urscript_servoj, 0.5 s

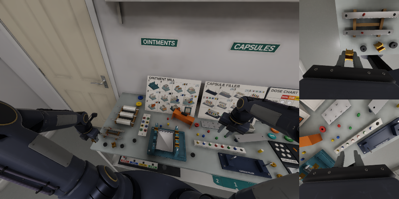R joints -2 13 -17 102 -18 61 24, 410 -339 174, 0 0 -100, -50 -87 0, 30. L joints 57 11 19 123 -32 38 -22, 284 417 64, 0 1 -100, -13 -99 -1, 23. Torso joints 588. Base. Camera 53 16 706, 71 13 -69, 18 -98 0
servoj([-0.0423, 0.2320, -0.2978, 1.7867, -0.3134, 1.0683, 0.4193]) # right
rq_move(186) # right
servoj([0.9888, 0.1890, 0.3307, 2.1409, -0.5647, 0.6715, -0.3761]) # left
rq_move(202) # left
set_torso([0.588])
set_base([0.000, 0.000, 0.0000])

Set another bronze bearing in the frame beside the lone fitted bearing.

servoj([-0.0421, 0.2335, -0.2977, 1.7854, -0.3127, 1.0684, 0.4189]) # right
servoj([0.7767, 0.0606, 0.4802, 2.2147, -0.5032, 0.8307, -0.0619]) # left
rq_move(255) # left
set_base([0.000, 0.000, -0.0001])
